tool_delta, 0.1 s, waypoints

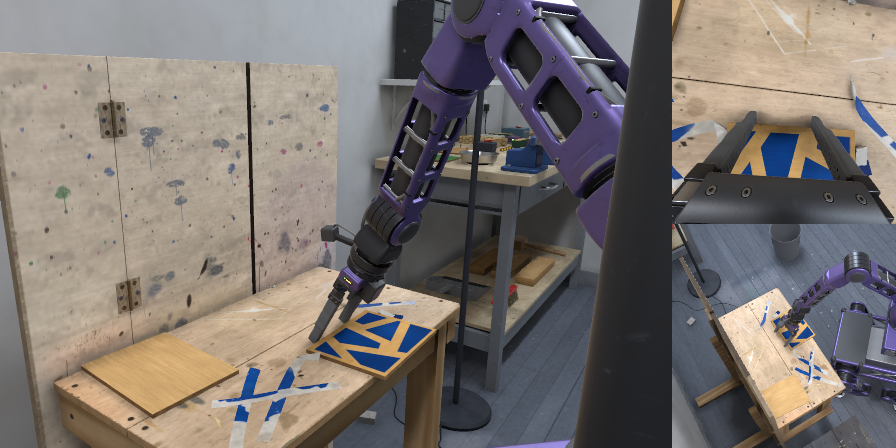R -3 420 867, -39 88 29, 57 -2 82, 80. Camera 436, 0 26 97, 100 -1 0

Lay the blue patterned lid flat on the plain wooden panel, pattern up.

R484499491501500500500
